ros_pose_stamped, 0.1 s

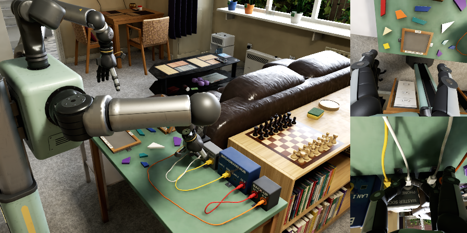R 589 -202 53, 46 5 -89, -2 100 5, 8, tips 0 -14 144, 23 83 143, 0 12 146, -23 78 145. L 413 255 300, 0 0 -100, 0 -100 0, 126, tips 0 76 145, 23 -74 147, 0 -74 147, -23 -74 147. Base. Camera -177 -974 857, 55 68 -49, 78 -63 0
right_pose: {position: {x: 0.5893, y: -0.2020, z: 0.0526}, orientation: {x: -0.005, y: 0.971, z: 0.026, w: 0.237}}
right_gripper: {position: 0.0084}
right_thumb: {thumb_x: 0.0000, thumb_y: -0.0142, thumb_z: 0.1436}
right_index: {index_x: 0.0230, index_y: 0.0835, index_z: 0.1434}
right_middle: {middle_x: 0.0000, middle_y: 0.0119, middle_z: 0.1461}
right_ring: {ring_x: -0.0230, ring_y: 0.0779, ring_z: 0.1449}
left_pose: {position: {x: 0.4129, y: 0.2546, z: 0.2998}, orientation: {x: 1.000, y: 0.000, z: -0.001, w: 0.000}}
left_gripper: {position: 0.1261}
left_thumb: {thumb_x: 0.0000, thumb_y: 0.0757, thumb_z: 0.1449}
left_index: {index_x: 0.0230, index_y: -0.0740, index_z: 0.1466}
left_middle: {middle_x: 0.0000, middle_y: -0.0740, middle_z: 0.1466}
left_ring: {ring_x: -0.0230, ring_y: -0.0740, ring_z: 0.1466}
base: {forward: 0.0000, left: 0.0000, turn_left: 0.000}

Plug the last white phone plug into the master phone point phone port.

right_pose: {position: {x: 0.5974, y: -0.2027, z: 0.0538}, orientation: {x: -0.004, y: 0.971, z: 0.025, w: 0.239}}
right_gripper: {position: 0.0000}
right_thumb: {thumb_x: 0.0000, thumb_y: 0.0188, thumb_z: 0.1223}
right_index: {index_x: 0.0230, index_y: 0.0886, index_z: 0.1399}
right_middle: {middle_x: 0.0000, middle_y: -0.0365, middle_z: 0.1072}
right_ring: {ring_x: -0.0230, ring_y: 0.0780, ring_z: 0.1448}
left_pose: {position: {x: 0.4136, y: 0.2545, z: 0.2995}, orientation: {x: 1.000, y: 0.000, z: -0.001, w: 0.001}}
